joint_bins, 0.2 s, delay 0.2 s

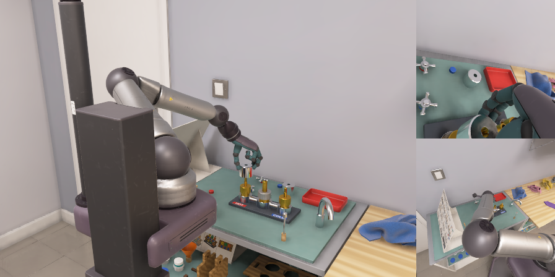R joints -66 66 -71 106 60 30 15, 563 62 169, 0 0 -100, 76 -64 0, 42, tips 14 17 124, 24 74 126, 6 74 125, -10 43 56, -22 42 51. Torso joints 737. Base. Camera -608 -609 724, 77 56 -32, 58 -81 -1

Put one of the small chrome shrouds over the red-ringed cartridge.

132 132 138 127 134 120 127 74 128 128 128 128 128 128 128 128 128 128 128 128 128 128 128 128 128 128 128
